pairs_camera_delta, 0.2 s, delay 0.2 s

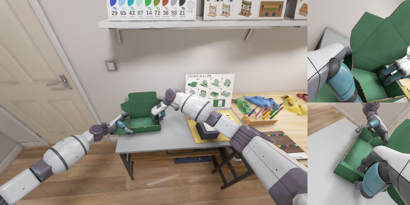R 38 137 873, 9 72 69, -99 15 -3, 3, tips 22 47 150, 30 70 151, 6 71 151. L -156 153 845, 94 22 26, 6 64 -76, 119, tips 19 24 146, 28 -144 143, 6 -140 150. Base. Camera 1524, 0 -74 -67

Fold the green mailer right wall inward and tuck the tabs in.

R: position x=+1 y=+15 z=+12 rotation rx=-0.2 ry=+0.1 rz=-0.3 grip=-3 thumb thumb_x=+4 thumb_y=+27 thumb_z=-11 index index_x=-1 index_y=-12 index_z=-5 middle middle_x=+0 middle_y=-4 middle_z=-1 | L: position x=+4 y=-1 z=+1 rotation rx=+0.5 ry=+0.1 rz=+0.2 thumb thumb_x=-1 thumb_y=-14 thumb_z=+5 index index_x=+1 index_y=+6 index_z=+3 middle middle_x=+0 middle_y=+9 middle_z=+2 | base forward=+0 left=+0 turn_left=+0.0
